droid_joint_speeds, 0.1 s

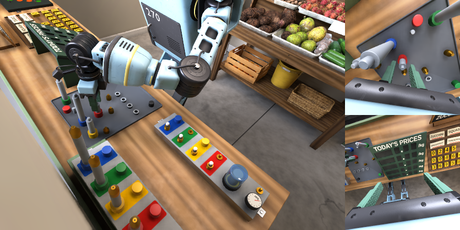R joints 139 38 -77 97 115 -115 67, 438 -193 374, 0 0 -100, 0 -100 0, 110. L joints 95 31 -70 88 74 -100 12, 550 177 65, 0 0 -100, -65 -76 0, 36. Torso joints 432. Base. Camera 739 676 575, -53 -43 -73, -72 68 12

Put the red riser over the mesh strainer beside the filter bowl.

[0.00, 0.00, 0.00, 0.00, 0.00, 0.00, 0.00, 0.00, -0.09, -0.02, -0.04, -0.06, -0.08, 0.10, -0.03, 0.67, 0.000, 0.000, 0.000, 0.00]
